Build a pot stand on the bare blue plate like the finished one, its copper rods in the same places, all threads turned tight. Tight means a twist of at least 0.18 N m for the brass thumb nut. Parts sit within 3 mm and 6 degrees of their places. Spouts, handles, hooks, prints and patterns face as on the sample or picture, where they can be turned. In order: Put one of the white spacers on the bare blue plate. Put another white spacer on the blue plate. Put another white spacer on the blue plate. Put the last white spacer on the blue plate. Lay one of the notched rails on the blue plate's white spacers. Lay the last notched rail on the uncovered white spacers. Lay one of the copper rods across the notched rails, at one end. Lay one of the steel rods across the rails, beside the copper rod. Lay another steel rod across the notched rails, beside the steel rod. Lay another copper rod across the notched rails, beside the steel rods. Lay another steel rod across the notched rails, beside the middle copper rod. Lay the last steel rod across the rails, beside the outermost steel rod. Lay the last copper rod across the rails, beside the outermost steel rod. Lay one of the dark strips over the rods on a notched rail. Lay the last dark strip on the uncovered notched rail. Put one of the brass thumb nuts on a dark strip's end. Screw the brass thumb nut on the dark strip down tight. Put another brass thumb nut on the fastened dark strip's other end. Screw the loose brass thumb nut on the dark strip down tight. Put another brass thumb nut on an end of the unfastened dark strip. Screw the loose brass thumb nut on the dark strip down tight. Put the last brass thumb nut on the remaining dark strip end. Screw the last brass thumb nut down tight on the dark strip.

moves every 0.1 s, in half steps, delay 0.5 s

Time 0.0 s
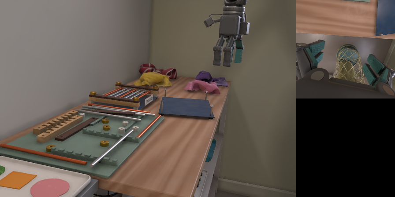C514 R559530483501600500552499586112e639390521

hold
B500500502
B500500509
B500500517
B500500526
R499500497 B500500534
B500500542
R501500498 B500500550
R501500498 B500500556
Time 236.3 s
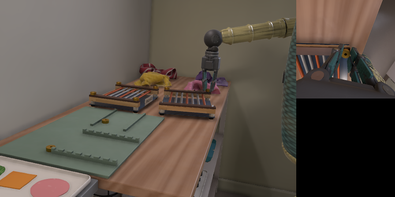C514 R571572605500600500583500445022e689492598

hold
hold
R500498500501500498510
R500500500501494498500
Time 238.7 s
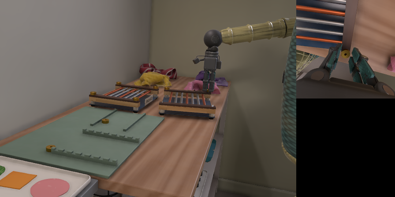C514 R571572605500600500511500599032e689492598

R498498499499400502500
R501498498500400500500
R501498498500400500500
R499498497499400502500
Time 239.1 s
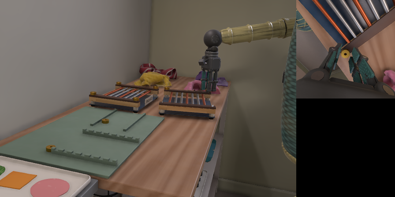C514 R571572605501600500439501580032e689492598

R498500499499402502500
R500500500500402500483
R501498498500428500500
R499498497500468500500
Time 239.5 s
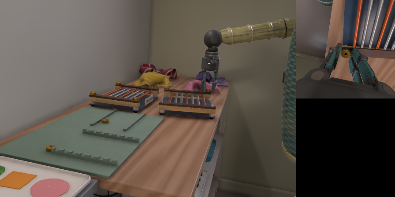C514 R571572605501600500401501515032e689492598

hold
hold
hold
hold
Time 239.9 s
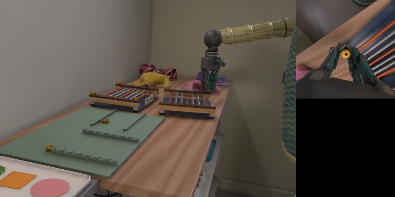C514 R571572605500600500413500450024e689492598

R501498498
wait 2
R501498498500542500500
R501498498500584500500
R501498498500598500500
R499498497501598498500
R499498497501600498500
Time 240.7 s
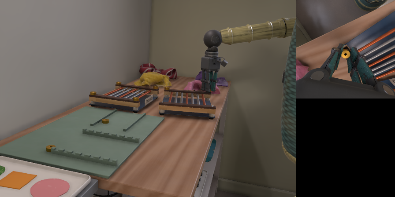C514 R571572605500600500415500448023e689492598

R499498497501600498500e502510501
R501498498501598498500
R501498498501600498500
R499496497501600498500
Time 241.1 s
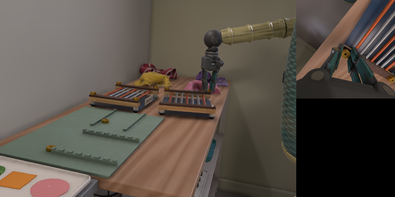C514 R571572605500600500400500504023e689491598

R499498497501600498500
R499498497501600498500
R499498497501600498500
R499498497500598500500
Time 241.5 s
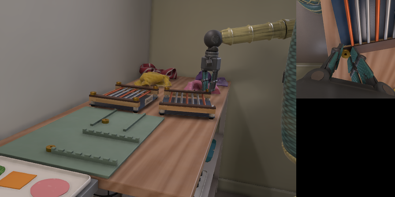C514 R571572605500600500431500572023e690493598

R501498498500598500500
R501498498501600498500
R499498497501600498500
R499498497500600500500
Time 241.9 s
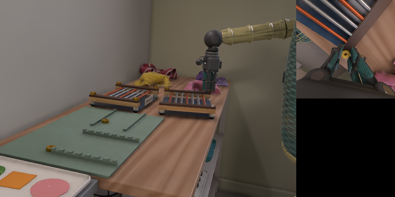C514 R571572605500600500500500600023e689493598

R499498497500600500500
R501496498501600498500
R501496498500598500500
R501496498501600498500
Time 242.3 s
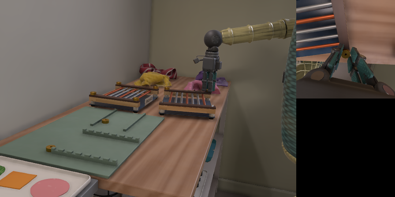C514 R571572605500600500569500573023e689492598

R501496498499600497500
R499498497500600500500
R499498497501600498500
R501498498499598497500e497502501
